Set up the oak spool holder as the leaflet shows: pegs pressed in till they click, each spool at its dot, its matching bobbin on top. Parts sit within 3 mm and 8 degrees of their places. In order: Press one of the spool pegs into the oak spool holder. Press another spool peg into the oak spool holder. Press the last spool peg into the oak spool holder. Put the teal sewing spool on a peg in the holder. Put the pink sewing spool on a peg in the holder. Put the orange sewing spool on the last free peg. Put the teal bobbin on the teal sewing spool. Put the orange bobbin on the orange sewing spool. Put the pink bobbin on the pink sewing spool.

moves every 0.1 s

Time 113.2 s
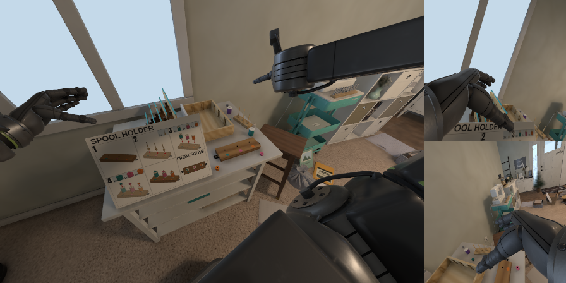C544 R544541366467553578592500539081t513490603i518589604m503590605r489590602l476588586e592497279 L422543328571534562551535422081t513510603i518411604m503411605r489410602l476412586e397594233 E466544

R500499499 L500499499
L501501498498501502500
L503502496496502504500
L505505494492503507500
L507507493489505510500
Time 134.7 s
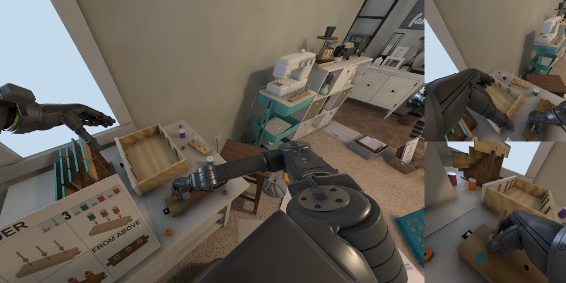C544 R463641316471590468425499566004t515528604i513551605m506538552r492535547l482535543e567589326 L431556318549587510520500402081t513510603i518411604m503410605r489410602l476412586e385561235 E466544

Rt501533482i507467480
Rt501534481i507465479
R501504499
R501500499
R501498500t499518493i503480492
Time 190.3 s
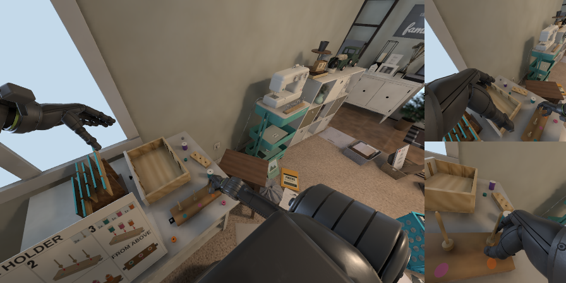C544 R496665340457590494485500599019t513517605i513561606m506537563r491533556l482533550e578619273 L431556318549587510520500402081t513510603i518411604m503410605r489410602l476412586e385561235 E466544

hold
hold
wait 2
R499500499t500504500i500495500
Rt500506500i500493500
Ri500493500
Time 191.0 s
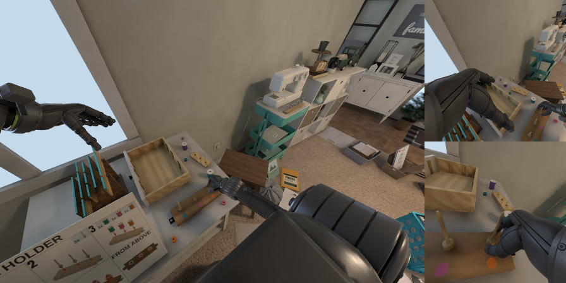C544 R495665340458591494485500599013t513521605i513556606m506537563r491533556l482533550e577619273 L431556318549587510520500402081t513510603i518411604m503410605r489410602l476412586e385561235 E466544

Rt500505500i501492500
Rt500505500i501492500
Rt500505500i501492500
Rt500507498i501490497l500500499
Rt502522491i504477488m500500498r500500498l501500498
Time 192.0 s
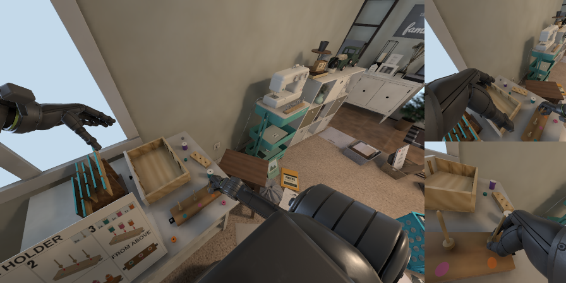C544 R495665340458591494485500599004t512527604i513550606m506537558r492533552l483533547e577619273 L431556318549587510520500402081t513510603i518411604m503410605r489410602l476412586e385561235 E466544

Rt506535481i508464476r500500498l500500498
hold
R501501499m500500497r500500498l500501498
R501503499
R501507498
R500510498t506535481m500501498r500501499l500501499
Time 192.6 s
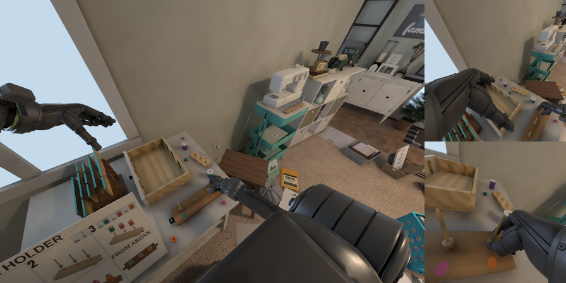C544 R495666340458591494485500599004t513527604i513550606m506537554r492533549l482534544e577619273 L431556318549587510520500402081t513510603i518411604m503410605r489410602l476412586e385561235 E466544

R500512498
R501511499
R501510499
Rt504534481r500501499l500501499
hold
R500505498
R500502498
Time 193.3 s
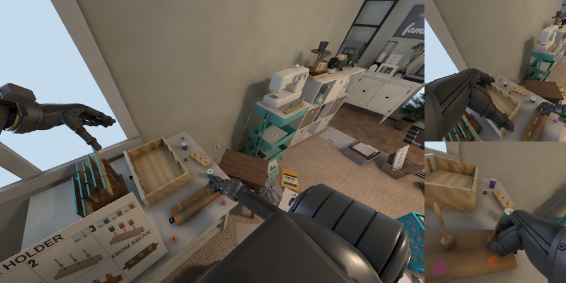C544 R495668340458590494485499599004t515527604i513550606m506538553r492535548l481535543e576620273 L431556319549587510520500402081t513510603i518411604m503410605r489410602l476412586e385561236 E466544

R500499498t502527488i506471485r500501500
R500497498t500510497i501489496
R501496498t500499500i501500500r500499500
Rt501499500i501501500r500499500
R501497499t501498500i501501500
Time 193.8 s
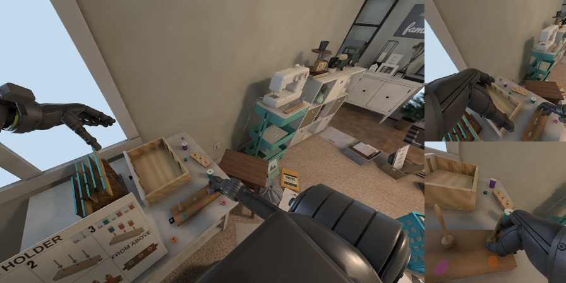C544 R496667339458591494485500599008t514525604i513553606m506538553r492534548l481535542e577619272 L431556318549587510520500402081t513510603i518411604m503410605r489410602l476412586e385561235 E466544

R500498499t501498499i500501499
Rt500495500i499504499m500500502r500500501l500500501
R500499499t499495500i499506499m500499505r500500503l501498502
Rt498497501i499504500m500498506l500499503
Rm499499506r500499505l500498505
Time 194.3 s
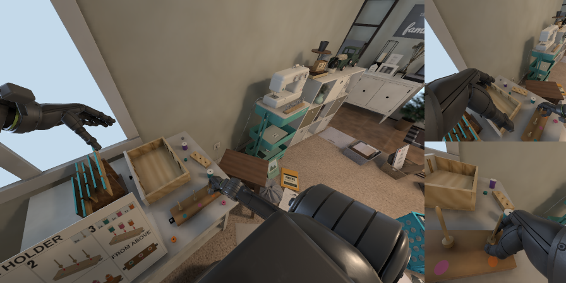C544 R495667339458591494485500599015t514520604i513559605m506537557r492534550l482534545e577619272 L431556318549587510520500402081t513510603i518411604m503410605r489410602l476412586e385561235 E466544

R501497499t499496500i500503500m499500504l500500503
R505489500t499495500i500504500m500500502r500500504l500500502
R511478502t500498500i500501500m500500502l501500502
R522470507500501500500t500494500i500505500l501499502
R531467514500503500500i500505500e527481512
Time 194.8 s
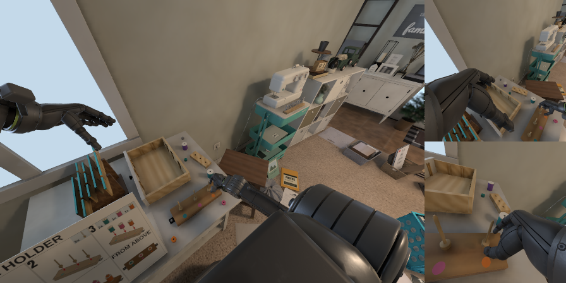C544 R499661341458591494486500599021t513515604i513563605m505536562r492534555l482533549e581617273 L431556318549586510520500402081t513510603i518411604m503410605r489410602l476412586e385561235 E466544

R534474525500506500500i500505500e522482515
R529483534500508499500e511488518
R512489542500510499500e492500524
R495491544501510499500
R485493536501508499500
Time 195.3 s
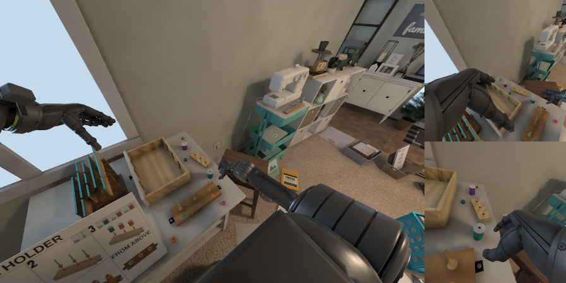C544 R507653356458591499497500600028t513511604i513568605m505536562r492534555l482533550e583614282 L431556318549587510520500402081t513510603i518411604m503410605r489410602l476412586e385561235 E466544

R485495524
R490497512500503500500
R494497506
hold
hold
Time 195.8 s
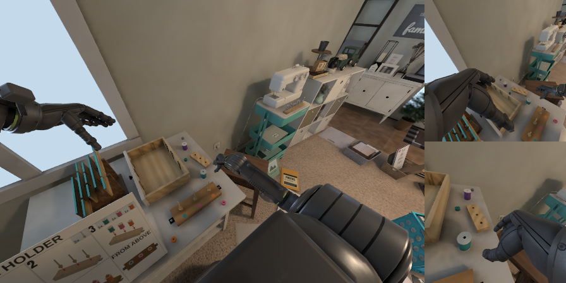C544 R503652363459591501502500600028t513511604i513568605m505536562r492534555l482533550e576616287 L432556318549587510520500402081t513510603i518411604m503410605r489410602l476412586e385561235 E466544

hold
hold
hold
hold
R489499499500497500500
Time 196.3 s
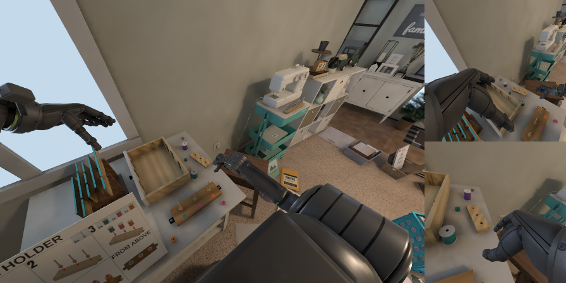C544 R503652363459591501502500600028t513511604i513568605m505536562r492534555l482533550e576616287 L431556318549587510520500402081t513510603i518411604m503410605r489410602l476412586e385561235 E466544

R475500500500494500500
R461500501500490500500
R454500502501489500500
R459499501501490500500
R470498500500492500500
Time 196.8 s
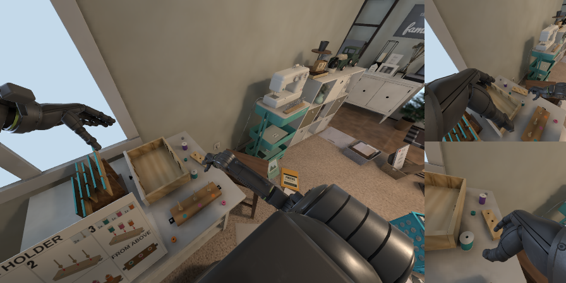C544 R488652363459591496490500599028t513511604i513568605m505536562r492534555l482533550e567618293 L432556318549587510520500402081t513510603i518411604m503410605r489410602l476412586e385561235 E466544

R483498499500495500500
R491499500
hold
hold
R500499499
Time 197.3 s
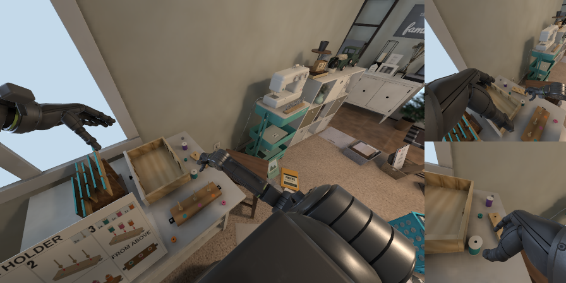C544 R483652364459591494485500599028t513511604i513568605m505536562r492534555l482533550e564618295 L432556318549587510520500402081t513510603i518411604m503410605r489410602l476412586e385561235 E466544

hold
hold
R494507498
R488517498
R482527498
R480531497
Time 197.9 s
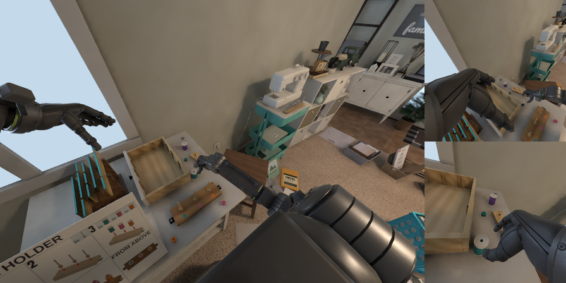C544 R479659363459591494485500599028t513511604i513568605m505536562r492534555l482533550e560620295 L432556318549587510520500402081t513510603i518411604m503410605r489410602l476412586e385561235 E466544

R483529497
R488523497
R493514498
hold
R500501499
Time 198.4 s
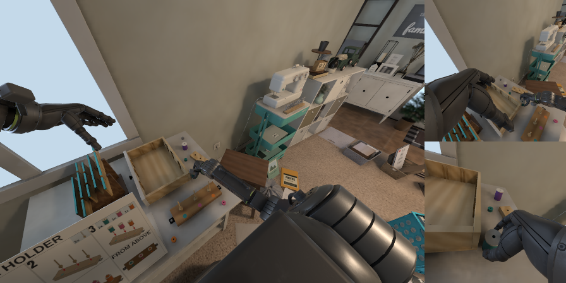C544 R474666363459591494485500599028t513511604i513568605m505536562r492534555l482533550e554622293 L432556318549587510520500402081t513510603i518411604m503410605r489410602l476412586e385561235 E466544

Rt500503500i500497500
Rt500506500i500495500
Ri500495500
Rt500504500i500495500
Rt500504500i500495500
Ri500495500
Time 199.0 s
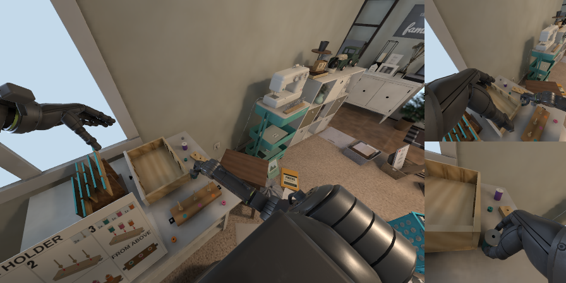C544 R474666363459591494485500599019t513517605i513561606m505536562r492534555l482533550e554622293 L432556318549587510520500402081t513510603i518411604m503410605r489410602l476412586e385561235 E466544

Rt500502500i500497500
Rt500506499i501493499m500500499r500500499l500500499
Rt501511498i502489497m500500497r500500497l500500498
Rt501512497i502488497
R500497499t501513497i501487497m500500497l501500498
R500488499t501513497m500500497r500500498l501500498
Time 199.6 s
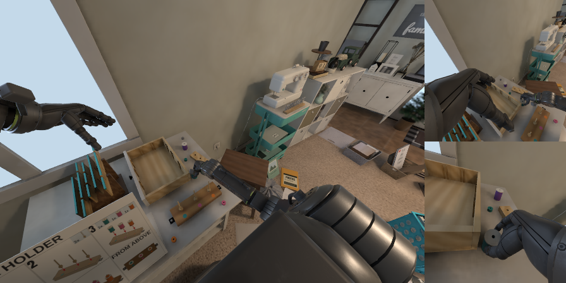C544 R474666363459591494485500599017t513518604i513560605m505536559r492534552l482533547e554622293 L432556318549587510520500402081t513510603i518411604m503410605r489410602l476412586e385561235 E466544

R500479499r500500498
R501473499m500500497r500500498l500500498
R500474499e505495508
R500482499m500500498r500500498l500500498e504496507
Re502497505
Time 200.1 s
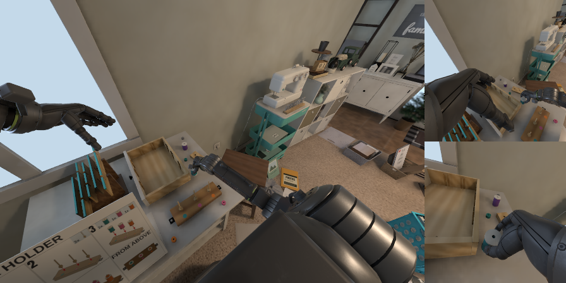C544 R474657362459591494485500599017t513518604i513560605m505536555r492534550l483533545e556621295 L432556318549587510520500402081t513510603i518411604m503410605r489410602l476412586e385561235 E466544

Rm500501498r499501498l500501499
R500499499500499501500
hold
hold
R505492494500499500500
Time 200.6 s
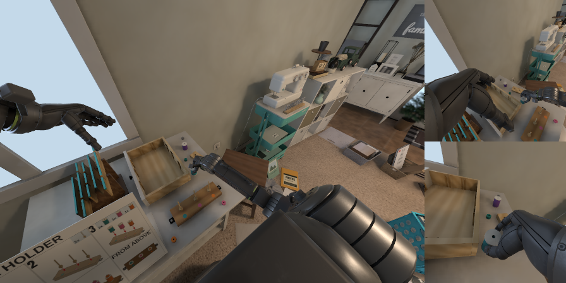C544 R474657362459591494484500599017t513518604i513560605m505537553r491535548l482534544e556620295 L432556318549587510520500402081t513510603i518411604m503410605r489410602l476412586e385561235 E466544

R509483486500497500500
R514472476500495500500
R515466467500493500500
R512462459500491500500
R507462455499490500500
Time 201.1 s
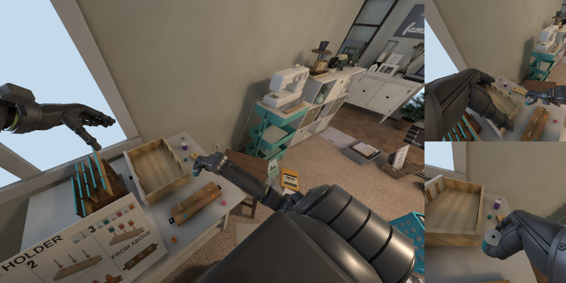C544 R479645352459591491477499597017t513518604i513560605m505537553r491535548l482534544e566618293 L432556318549587510520500402081t513510603i518411604m503410605r489410602l476412586e385561235 E466544

R498467453499486500500
R490472453499482500500
R480478452499480500500
R473482452499480500500
R468486452500481500500
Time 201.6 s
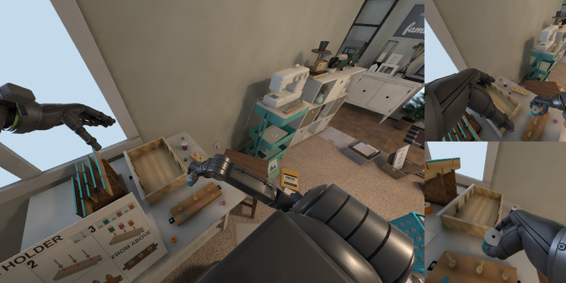C544 R474633331463591481454500589017t513518604i513560605m505537553r491535548l482534544e569617293 L431556318549587510520500402081t513510603i518411604m503410605r489410602l476412586e385561235 E466544

R468490455500482500500
R474499463500486500500
R480507472499490500500
R488513482
R494513490
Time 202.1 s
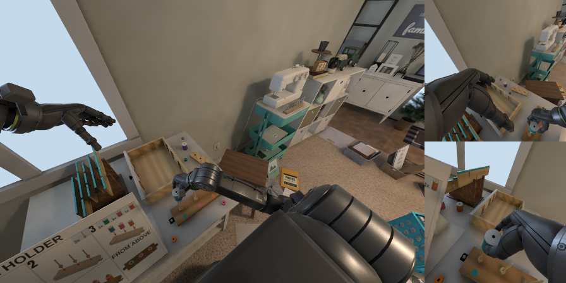C544 R464633317468591475439500579017t513518604i513560605m505537553r491535548l482534544e563620293 L432556318549587510520500402081t513510603i518411604m503410605r489410602l476412586e385561235 E466544

R498510496
R500507498
hold
hold
hold
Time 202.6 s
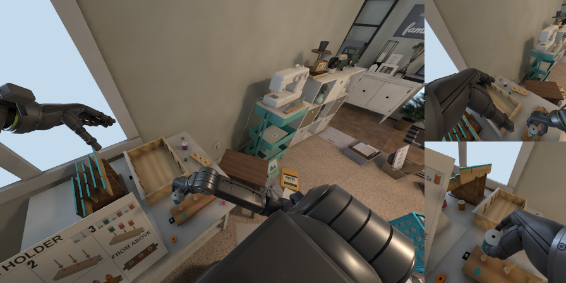C544 R463637315468591474438500578017t513518604i513560605m505537553r491535548l482534544e563620292 L432556318549587510520500402081t513510603i518411604m503410605r489410602l476412586e385561235 E466544

hold
R500501500
R500502500501499501500
R500504500
R500506499
R500506499
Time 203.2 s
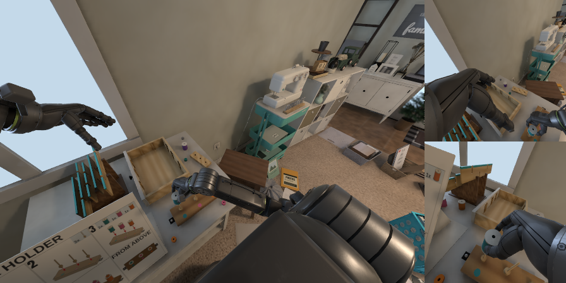C544 R463639316467591474437499578017t513518604i513560605m505537553r491535548l482534544e563620291 L432556318549587510520500402081t513510603i518411604m503410605r489410602l476412586e385561235 E466544

R500506499
R501506499
R501506499
R501504500
hold
